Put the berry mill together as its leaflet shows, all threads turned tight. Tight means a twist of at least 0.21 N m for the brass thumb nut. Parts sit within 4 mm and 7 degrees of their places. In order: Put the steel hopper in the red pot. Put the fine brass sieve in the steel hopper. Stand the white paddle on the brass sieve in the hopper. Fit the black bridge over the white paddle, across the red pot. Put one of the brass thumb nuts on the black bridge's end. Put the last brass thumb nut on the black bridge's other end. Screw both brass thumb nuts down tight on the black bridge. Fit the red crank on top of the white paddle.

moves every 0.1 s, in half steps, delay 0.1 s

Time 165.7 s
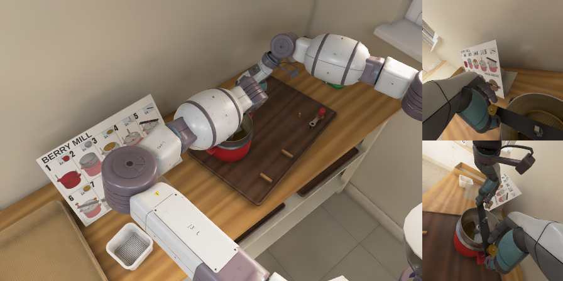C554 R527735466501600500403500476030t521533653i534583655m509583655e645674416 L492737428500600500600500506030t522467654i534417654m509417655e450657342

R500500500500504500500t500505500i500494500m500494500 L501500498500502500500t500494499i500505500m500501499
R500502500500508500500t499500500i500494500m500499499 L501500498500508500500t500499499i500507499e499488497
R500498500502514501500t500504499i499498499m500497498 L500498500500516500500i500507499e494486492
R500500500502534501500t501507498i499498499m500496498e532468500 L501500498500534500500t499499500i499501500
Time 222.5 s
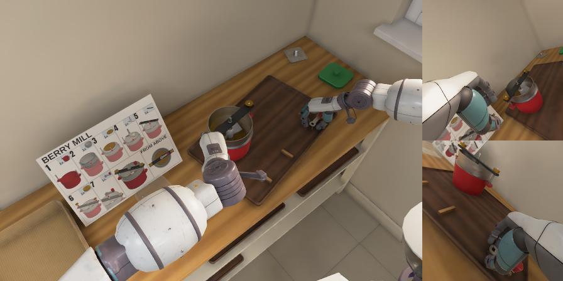C554 R594772468497600503412496548028t521534653i534581655m509582655e707681394 L495712390492595530524531408037t521471653i534414655m509413655e420664270

Rt500503500i500495500m500496500
Rt500503500i500495500m500496500
Rt500498500i500495500m501500500
Rt500503499i500499499m500499499
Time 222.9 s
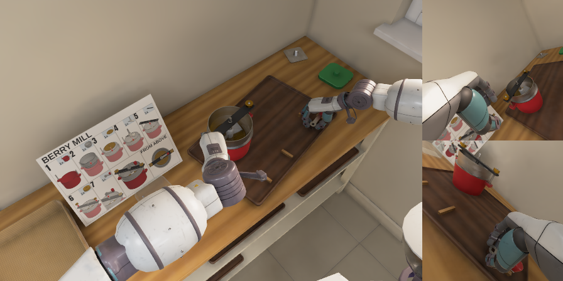C554 R594772468497600503412496548019t522537653i534575655m509576655e707681394 L495712390492595530524531408037t521471653i534414655m509413655e420664270

R500502500t501511497i499497498m500495498
Rt501516496i499496498m499493497
Ri499495499
Ri499494499
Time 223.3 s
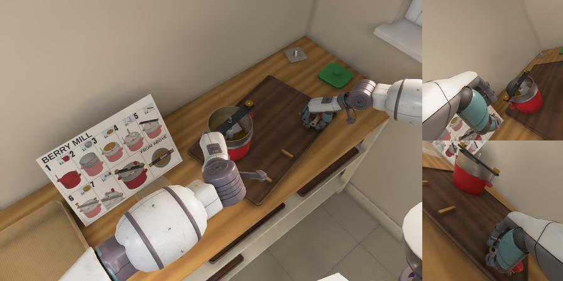C554 R594772468497600503412496548016t522539652i534574654m509576654e707681394 L495712390492595530524531408037t521471653i534414655m509413655e420664270

Rt501512497m500493497
hold
R500496500i499495498
R496474499e502484501
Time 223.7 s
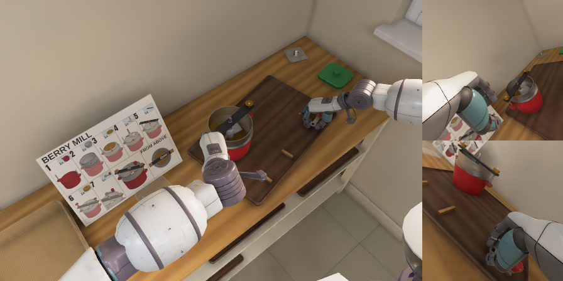C554 R595772468497600503412496548015t522539653i534573654m509576654e707681394 L495712390492595530524531408037t521471653i534414655m509413655e420664270

R486452498502500501500e504476501
R459438491506500502500t501514496m499492497e496476505
R435442479508500502500t501512497m499493498e486484512
R417436478511500506500t501513496m500493497e478486516
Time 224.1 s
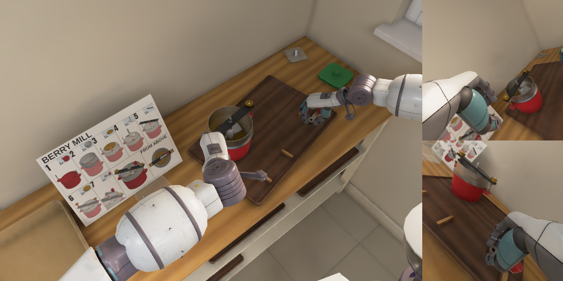C554 R589762466496600505412494547015t522539653i534573654m509576654e707677394 L495712390492595530524531408037t521471653i534414655m509413655e420664270

R413442476511500506500t501515495i499494498m500492496e473492519
R413440476513502506500t501517495i498493498m500490496e468494521
R415442477513502504500t501518495e465496523
R415442477513500504500e461498523
